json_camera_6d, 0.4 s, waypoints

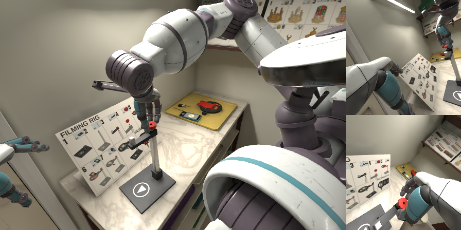R -81 28 604, 4 85 53, 25 -52 82, 41, tips 22 27 153, 34 89 154, 8 89 155. L -379 157 458, 15 49 86, 11 85 -51, 119, tips 21 14 152, 30 -130 154, 6 -130 154. Base. Camera 1524, -3 -85 -53
{"right": {"position": [-0.081, 0.028, 0.604], "rotation": [-0.968, -0.097, 0.230, 0.246, -0.520, 0.818], "gripper": 0.041, "thumb": [0.022, 0.027, 0.153], "index": [0.034, 0.089, 0.154], "middle": [0.008, 0.089, 0.155]}, "left": {"position": [-0.379, 0.157, 0.458], "rotation": [0.982, -0.176, -0.072, 0.115, 0.853, -0.510], "gripper": 0.119, "thumb": [0.021, 0.014, 0.152], "index": [0.030, -0.130, 0.154], "middle": [0.006, -0.130, 0.154]}, "base": [0.000, 0.000, 0.000]}

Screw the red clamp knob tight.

{"right": {"position": [-0.080, 0.028, 0.602], "rotation": [-0.826, 0.321, -0.464, -0.563, -0.420, 0.712], "gripper": 0.042, "thumb": [0.022, 0.027, 0.153], "index": [0.034, 0.089, 0.154], "middle": [0.008, 0.089, 0.155]}, "left": {"position": [-0.378, 0.157, 0.456], "rotation": [0.982, -0.175, -0.072, 0.116, 0.854, -0.507], "gripper": 0.119, "thumb": [0.021, 0.013, 0.152], "index": [0.030, -0.130, 0.154], "middle": [0.006, -0.130, 0.154]}, "base": [0.000, 0.000, 0.000]}
